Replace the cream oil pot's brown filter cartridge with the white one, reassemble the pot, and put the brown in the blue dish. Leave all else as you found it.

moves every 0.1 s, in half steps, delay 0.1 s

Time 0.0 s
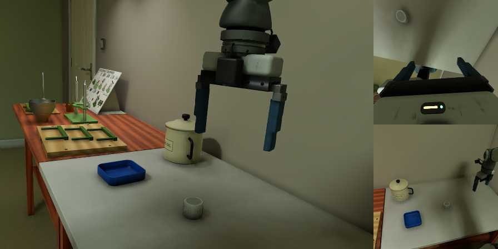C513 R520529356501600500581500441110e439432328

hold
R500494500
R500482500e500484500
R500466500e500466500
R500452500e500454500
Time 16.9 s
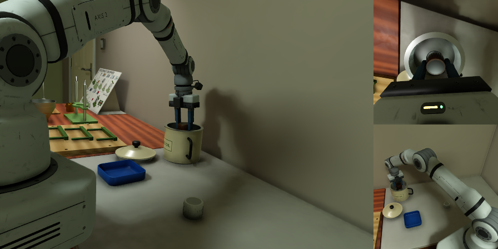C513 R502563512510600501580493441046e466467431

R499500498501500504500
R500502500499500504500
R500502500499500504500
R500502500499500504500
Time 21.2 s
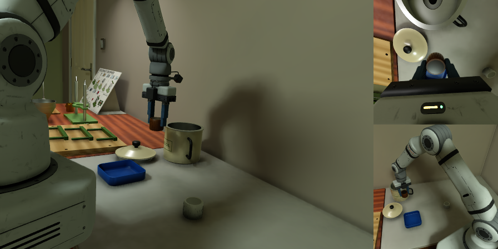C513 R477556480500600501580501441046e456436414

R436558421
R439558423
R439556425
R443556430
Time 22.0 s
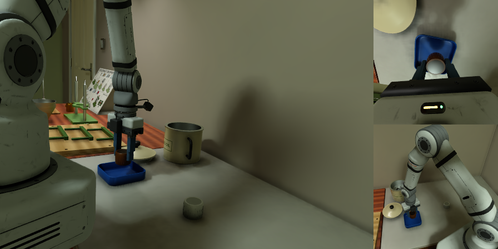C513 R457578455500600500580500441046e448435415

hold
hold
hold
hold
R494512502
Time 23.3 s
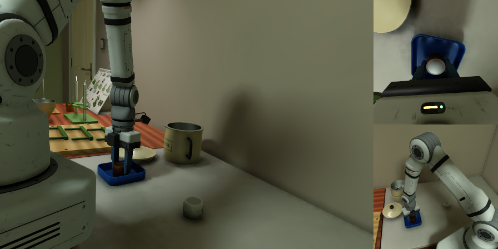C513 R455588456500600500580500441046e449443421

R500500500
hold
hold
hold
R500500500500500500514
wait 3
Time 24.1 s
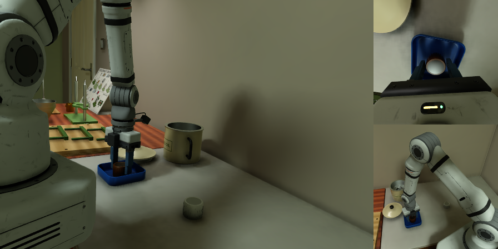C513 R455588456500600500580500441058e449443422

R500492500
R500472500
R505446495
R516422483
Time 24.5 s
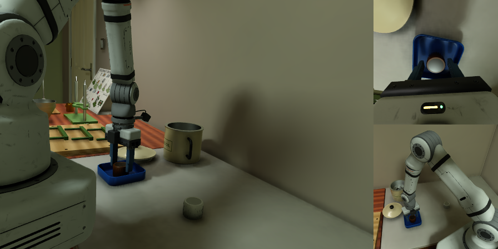C513 R455584456500600500580500441060e448441420

R534414471500500500516
R555432451
R572460434
R582484425
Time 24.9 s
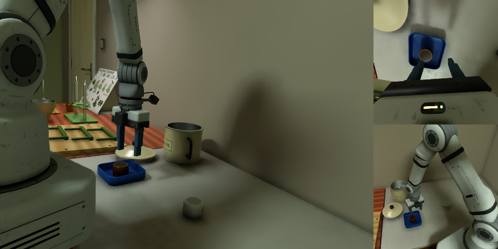C513 R463569449500600500580501441067e451429408

R586496424
R585502422
R585504422
R583502423
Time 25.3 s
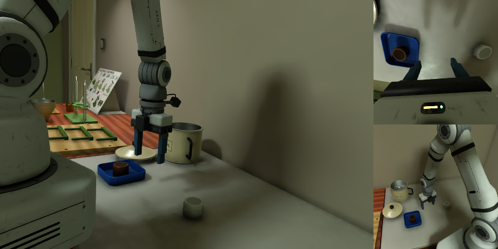C513 R481568433499600500580501441076e461425399

R586502424
R586504424500500500500
R584510425
R579522430
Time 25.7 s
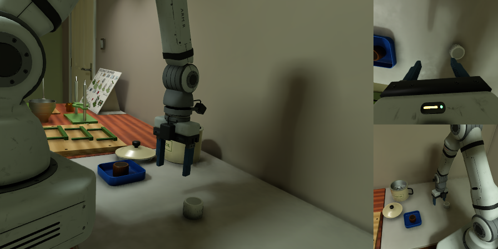C513 R498569417499600501580501441076e473425391

R565532442
R540542465
R517538485
R503522497
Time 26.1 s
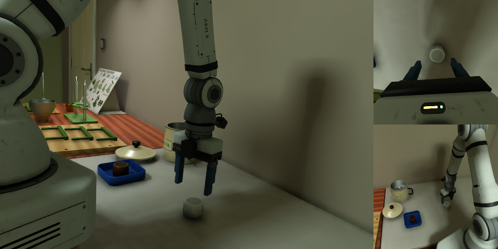C513 R510576407499600500580501441076e484429386

hold
hold
hold
R503516503
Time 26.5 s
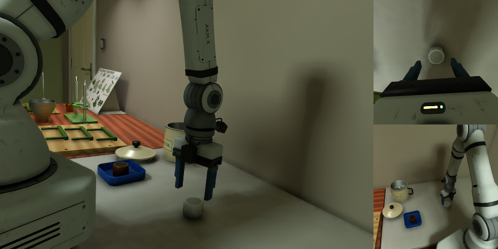C513 R510578407499600500580501441076e486431387

R507530504
R507542502
R502544501500500500462
R498536501
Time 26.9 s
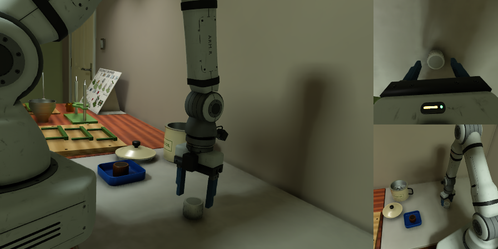C513 R511584408499600500580501441076e490435390

R500524500
R500510500
hold
hold
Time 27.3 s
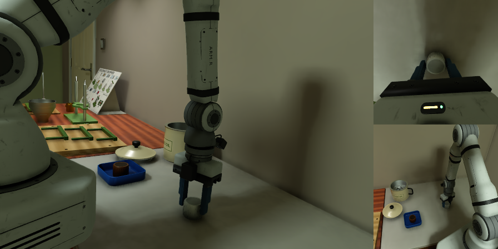C513 R511588408499600500580501441048e493440392

hold
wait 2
R501478502500500500490
R500452508
R496432532
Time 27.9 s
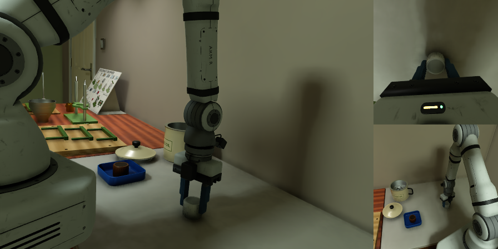C513 R511587408499600500580500441046e492439392

R493426562
R494436590
R492450603
R491460610
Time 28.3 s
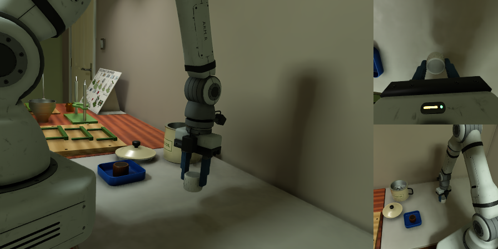C513 R510573419500600500581500441046e482430391

R490462612
R489462610
R491462610
R492462612
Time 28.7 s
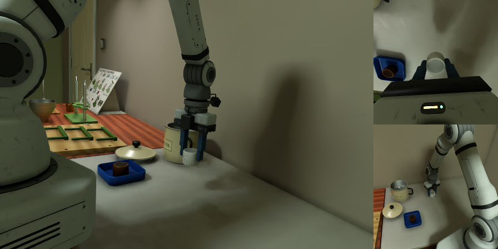C513 R508565442499600500580500441046e475431398

R492462612
R490462612
R490462612
R490468612
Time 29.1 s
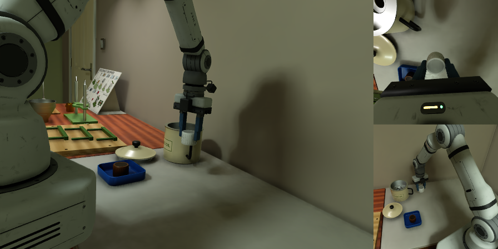C513 R506557465499600500581501441046e471435406

R492472614
R491482616
R491490616501500498500
R491496616
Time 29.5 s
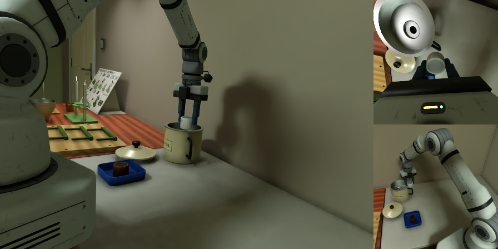C513 R504551488499600500581501441046e469445416

R491500610
R492512581
R496522549
R499516519
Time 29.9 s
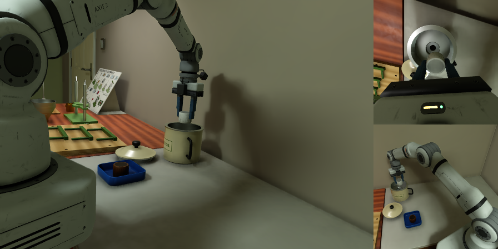C513 R502552509500600500581500441046e468462428

hold
R500500500
hold
R500502500
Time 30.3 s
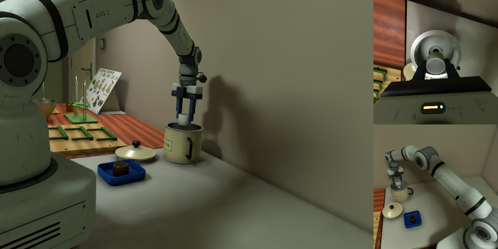C513 R501554511500600500581500441046e468465430

R502518499
R502536499
R502552499
R500554500
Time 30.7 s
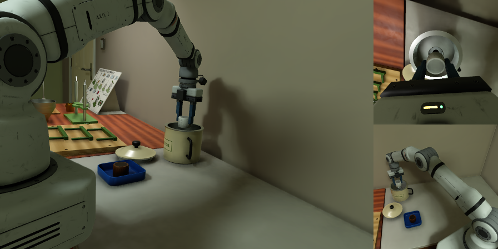C513 R502558511500600500581500441046e469467430

R499544498
R499532498
R500522500
R500522500
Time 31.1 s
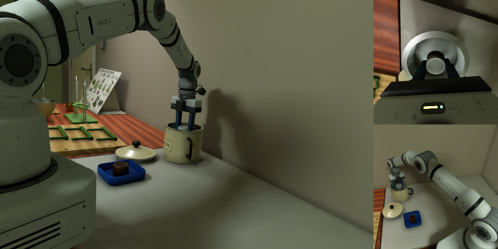C513 R502567511500600500581500441046e469472432

R498522501
R498530501
R498540501
R500542500
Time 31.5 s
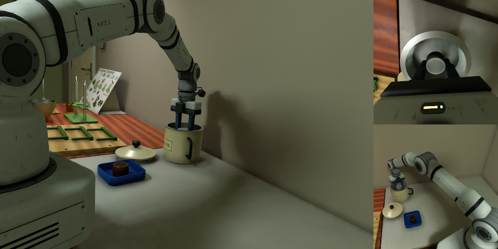C513 R502569511500600501580500441046e470473432

R500536500
hold
hold
R500516500
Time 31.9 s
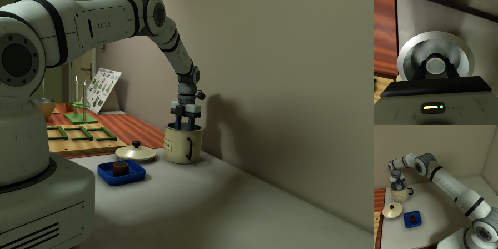C513 R502571511500600501581501441046e470475433

R500508500
R500500500
R500494500
R500492500
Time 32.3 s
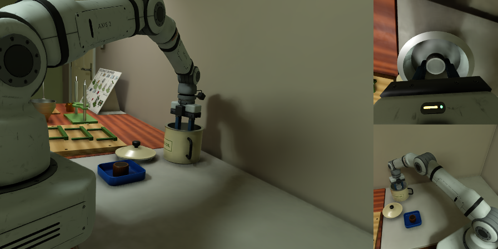C513 R502571511500600501581501441046e470474432

hold
hold
hold
R499500498
R499504498500500500514
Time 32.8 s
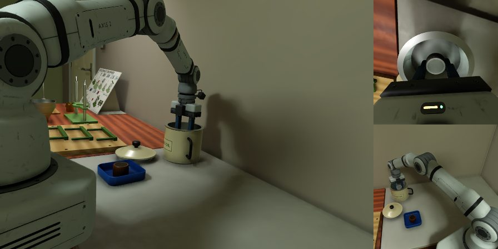C513 R502571512500600500581500441046e470474432

R500504500
hold
hold
R498498499
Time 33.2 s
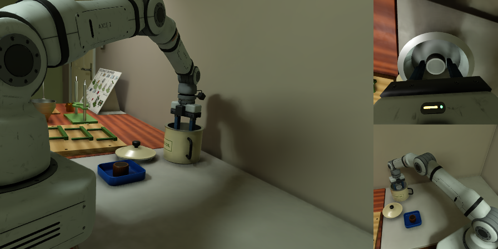C513 R502571512500600500581500441060e470475433

R498478499
R498452499
R493418498
R482398494500500500496
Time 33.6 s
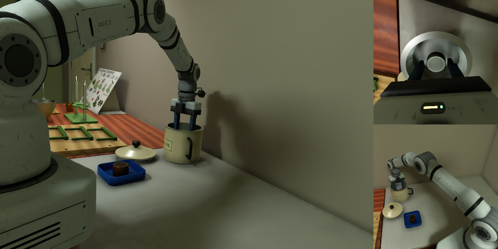C513 R501567512500600500581500441060e469472432

R461394492
R438408485
R414438481
R397468477
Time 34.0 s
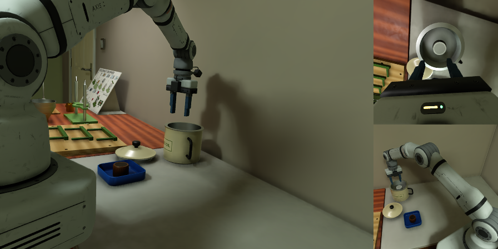C513 R494547510500600501581500441056e464457427

R388500475
R388520475
R401548476
R418572480
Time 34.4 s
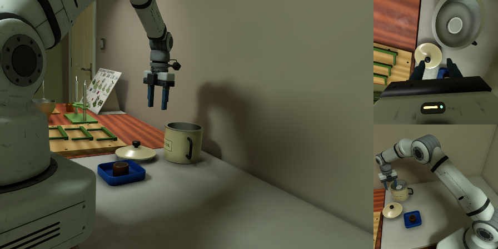C513 R472545505500600501581500441056e453446423

R443594488
R463602493
R481588497
R491562498
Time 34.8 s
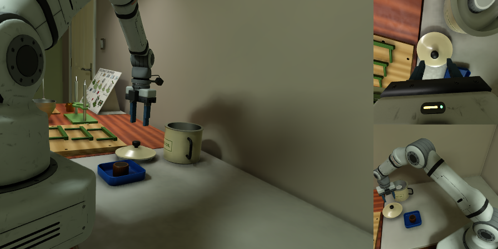C513 R459563502500600500580500441056e447450427

R498530499
hold
hold
hold
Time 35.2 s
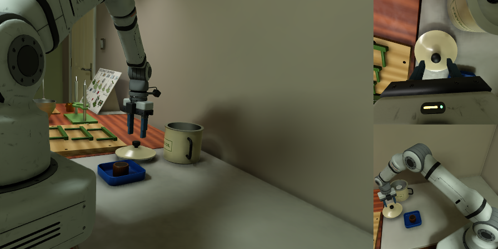C513 R458571502500600500580500441056e447454430

hold
R500516500
R501534502
R501546502
R500546500500500500465
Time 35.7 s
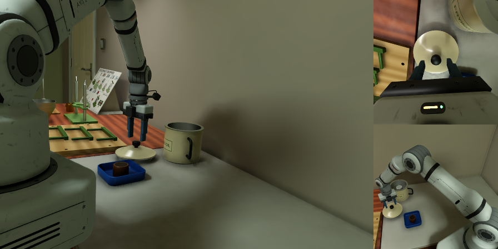C513 R458576502500600500580500441056e447456431

R499536498
R500524500
hold
R500504500
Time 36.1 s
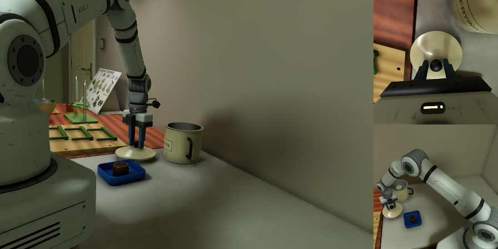C513 R458582502500600500580500441034e448461433

hold
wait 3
R500478500500500500490
R500452500
R504418501
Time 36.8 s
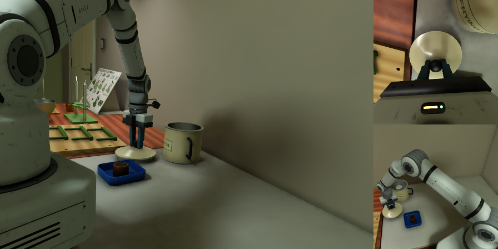C513 R458582502500600500580500441029e448461433

R508398500
R513386501
R519386501
R533394506
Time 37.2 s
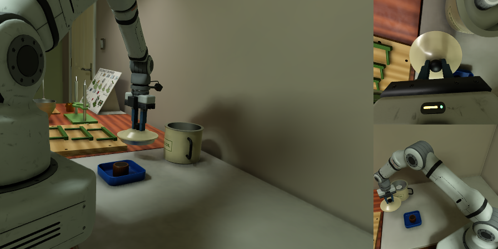C513 R460562502500600500580500441029e447450427

R551410512
R579444517
R599476522
R612496525
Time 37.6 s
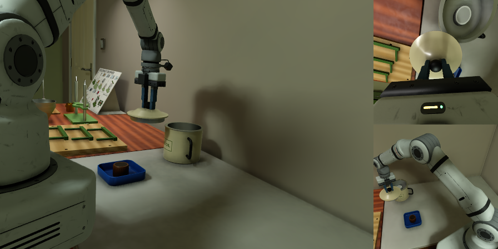C513 R470544504500600500581500441029e451445423

R614498526
R612500525
R603504521
R568520513
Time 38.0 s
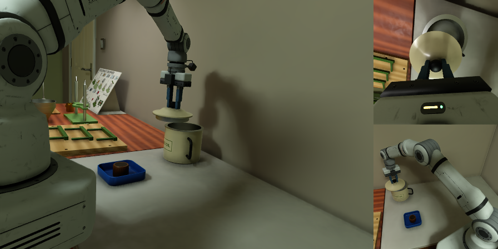C513 R493544510499600500581500441029e463456426

R531532507
R505526503
hold
hold
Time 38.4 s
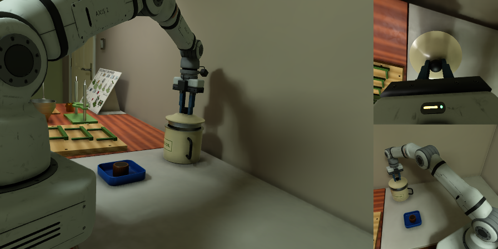C513 R502549512500600500581500441029e468464429

hold
hold
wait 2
R499502498
R499508498
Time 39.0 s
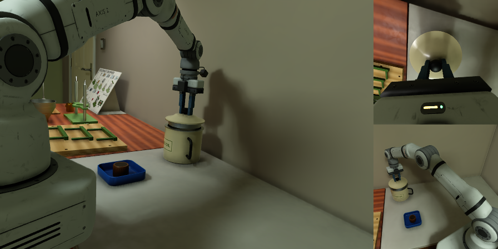C513 R502549512500600500581500441029e468464429

R499512498
R499512498
R498510499
R498510501
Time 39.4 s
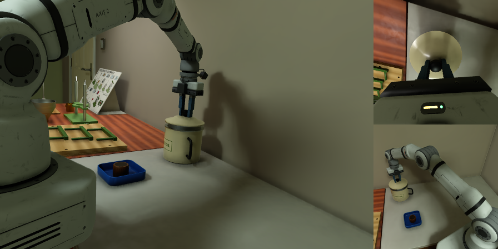C513 R502551511500600500581500441029e468464429

R500510500
R500510500
R499510498
R499510498
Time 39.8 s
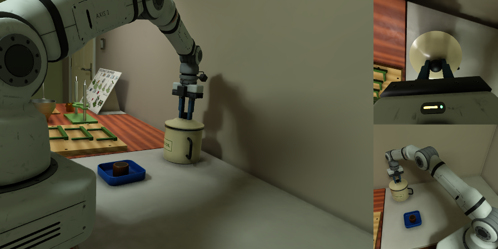C513 R502554512500600500581500441029e468466430

R500510500
R500510500
R500498500
hold
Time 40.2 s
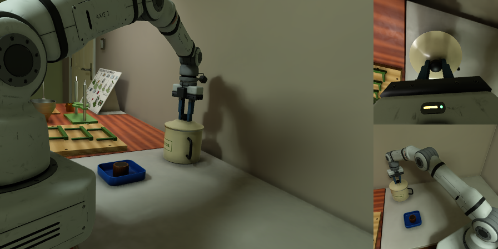C513 R502555511500600500581500441029e469466430

hold
hold
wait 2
R499500498500500500517
hold
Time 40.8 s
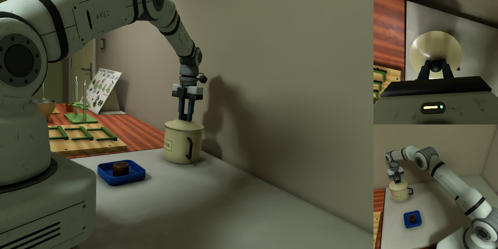C513 R502555511500600500581500441029e469466430

hold
hold
hold
hold
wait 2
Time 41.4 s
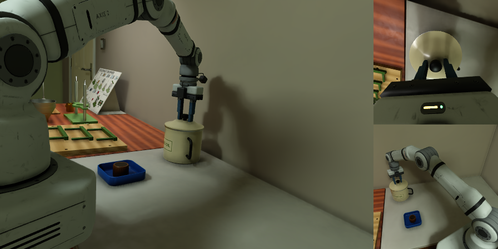C513 R502555511500600500581500441044e469466430

R500496500500500500524
R500482500
R500462500
R500436500
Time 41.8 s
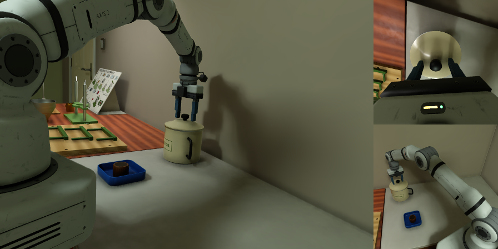C513 R502553511500600500581500441068e469465429

R500418500
R500424500
R500444500
R500472500
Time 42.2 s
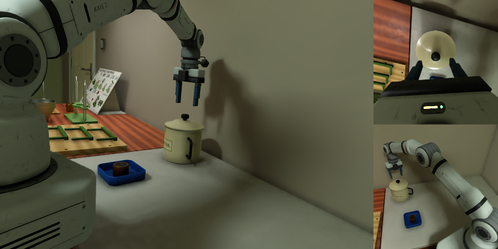C513 R502538511500600500581500441070e468460427

R500490500
hold
hold
hold
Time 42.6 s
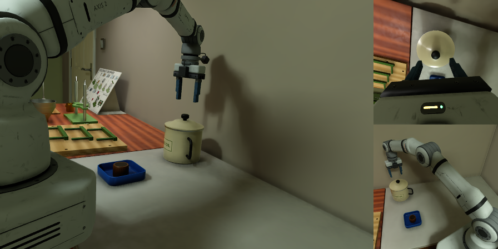C513 R502536511500600500581500441070e467459427

hold
hold
hold
hold
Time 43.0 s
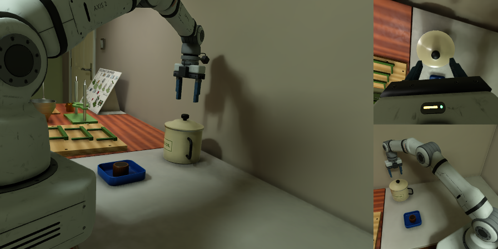C513 R502536511500600500581500441070e467459427

hold
hold
hold
hold
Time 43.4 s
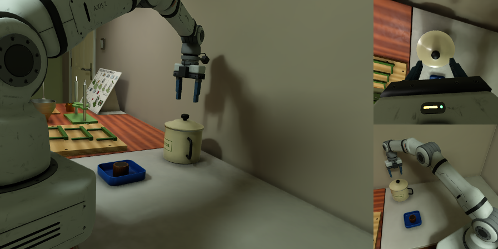C513 R502536511500600500581500441070e467459427

done
